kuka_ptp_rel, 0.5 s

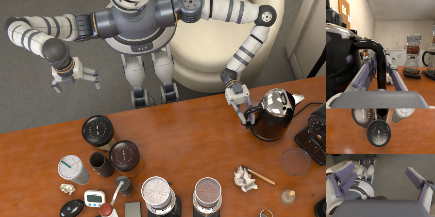R joints 169 38 64 86 -44 -110 45, 345 -220 1127, 0 0 -100, 0 -100 0, 120. L joints 94 78 64 123 -58 72 -49, 487 347 922, 96 7 28, 6 -100 2, 20. Torso joints 405. Camera 968 73 2215, -41 -2 -91, 15 98 -9

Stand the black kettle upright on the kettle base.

R: PTP_REL {A1 -0.01, A2 -0.05, A3 0.01, A4 -0.03, A5 0.01, A6 0.00, A7 0.01}
L: PTP_REL {A1 -0.19, A2 -0.38, A3 -0.17, A4 -0.18, A5 -0.12, A6 0.37, A7 -0.14}
L: GRIP(0.3)
